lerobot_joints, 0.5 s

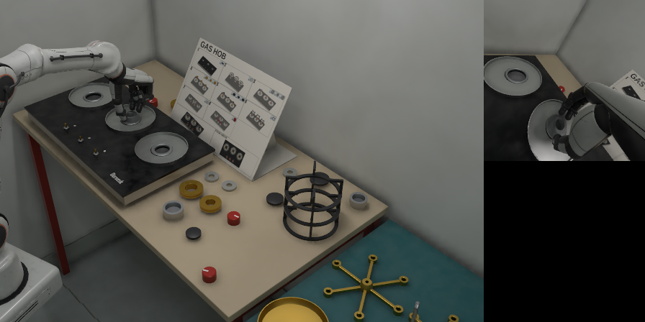R joints -4 18 95 -6 36 -13, 725 70 94, -2 0 -100, 99 10 -2, 46, tips 22 33 176, 34 101 178, 9 100 178, -14 57 92, -31 56 83. Torso joints 367. Base. Camera -559 -1076 1187, 69 39 -61, 50 -87 0
{"j1.pos": -3.6, "j2.pos": 17.9, "j3.pos": 94.9, "j4.pos": -6.4, "j5.pos": 36.2, "j6.pos": -13.4, "grip.pos": 34, "thumb_x.pos": 21.7, "thumb_y.pos": 32.7, "thumb_z.pos": 176.2, "index_x.pos": 34.2, "index_y.pos": 100.5, "index_z.pos": 178.0, "middle_x.pos": 9.1, "middle_y.pos": 100.3, "middle_z.pos": 178.1, "ring_x.pos": -13.8, "ring_y.pos": 56.9, "ring_z.pos": 92.3, "little_x.pos": -30.8, "little_y.pos": 56.3, "little_z.pos": 83.2, "t1.pos": 366.8, "forward.pos": 0.0, "left.pos": 0.0, "turn_left.pos": 0.0}

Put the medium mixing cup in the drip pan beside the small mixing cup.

{"j1.pos": 0.4, "j2.pos": 13.2, "j3.pos": 97.7, "j4.pos": -16.0, "j5.pos": 39.0, "j6.pos": -0.1, "grip.pos": 42, "thumb_x.pos": 21.7, "thumb_y.pos": 26.8, "thumb_z.pos": 176.2, "index_x.pos": 33.2, "index_y.pos": 106.4, "index_z.pos": 178.0, "middle_x.pos": 9.1, "middle_y.pos": 106.1, "middle_z.pos": 178.1, "ring_x.pos": -13.8, "ring_y.pos": 57.1, "ring_z.pos": 93.4, "little_x.pos": -29.6, "little_y.pos": 55.1, "little_z.pos": 84.4, "t1.pos": 366.8, "forward.pos": -0.1, "left.pos": -0.1, "turn_left.pos": 0.0}
